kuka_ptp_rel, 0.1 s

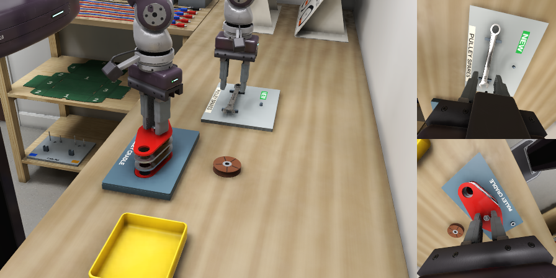R joints -27 29 46 80 1 26 -44, 404 -12 87, -1 0 -100, -94 34 1, 22. L joints 11 47 25 81 0 27 85, 483 271 67, -1 0 -100, 99 10 -1, 38. Torso joints 850. Base. Camera 725 -704 517, -25 82 -52, 95 32 4

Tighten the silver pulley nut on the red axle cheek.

R: PTP_REL {A1 -0.11, A2 -0.17, A3 0.08, A4 0.24, A5 -0.20, A6 -0.34, A7 -12.55}
